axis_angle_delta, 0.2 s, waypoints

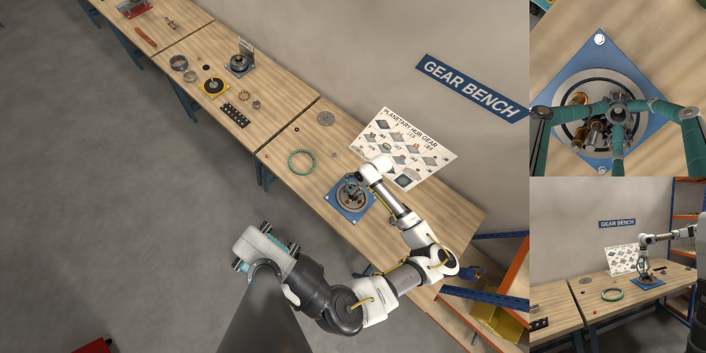R 567 -141 97, 0 0 -100, 99 12 0, 26, tips 0 -19 199, 17 10 199, -17 10 199. Base. Camera 24 26 1123, 29 22 -93, 60 -80 -1

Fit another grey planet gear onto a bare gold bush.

position: 0.0 0.0 -1.2; rotation: 0.10 -0.15 0.98 0.5; gripper: 1.1; thumb: 0.0 1.8 -0.6; index: -2.3 -1.4 -1.0; middle: 2.2 -1.3 -1.0
base: 0.0 -0.1 0.0
